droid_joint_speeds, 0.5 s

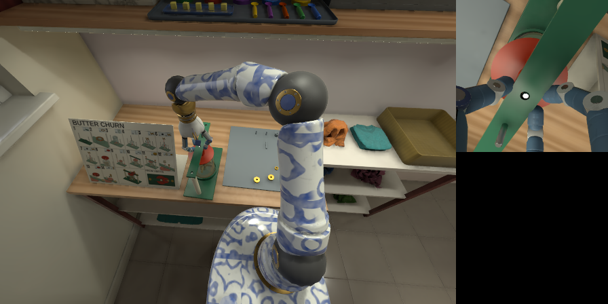R joints -7 36 51 91 -30 71 -23, 419 307 196, -2 -7 -100, 6 100 -7, 29, tips 0 -30 146, 13 13 143, -14 13 143. Torso joints 523. Base. Camera 13 156 737, 58 4 -81, 7 -100 0

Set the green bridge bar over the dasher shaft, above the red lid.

[-0.02, 0.04, -0.04, 0.06, -0.04, -0.09, 0.03, 0.85, 0.000, -0.034, 0.014, 0.018, 0.020, 0.012, -0.017, 0.018, 0.011, 0.000, 0.000, 0.000, 0.000]
